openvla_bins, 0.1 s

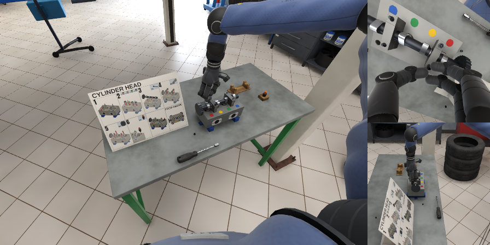R 133 -135 862, 0 65 76, -66 57 -49, 0, tips 0 -12 159, 15 12 161, -15 4 157. Base. Head -12 49. Camera 1541, 0 -65 -76

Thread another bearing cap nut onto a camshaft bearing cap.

129 128 129 128 152 156 0 128 128 128 128 128 128 128 128 128 128 128 128 128 128
